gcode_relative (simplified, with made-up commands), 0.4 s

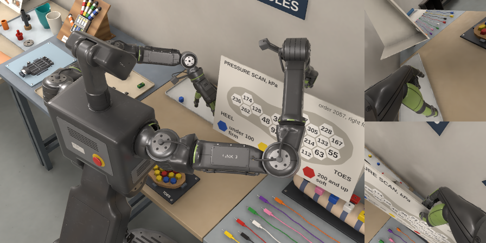R 432 -411 420, -18 1 -98, 98 -1 -18, 0, tips 15 37 124, 23 51 125, 7 50 125, -10 43 56, -22 42 51. L 513 -39 80, -1 0 -100, 12 99 0, 62, tips 15 6 124, 15 -99 126, 6 -44 74, -10 -40 66, -22 -39 60. Base. Camera -588 -783 1373, 55 43 -71, 59 -81 -4

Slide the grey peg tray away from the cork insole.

T1 G91 G1 X-29.1 Y10.7 Z-0.6 A0.0 B0.0 C0.0 S0.4
T2 G91 G1 X6.0 Y65.9 Z58.0 A0.0 B-0.2 C1.7 S62.1
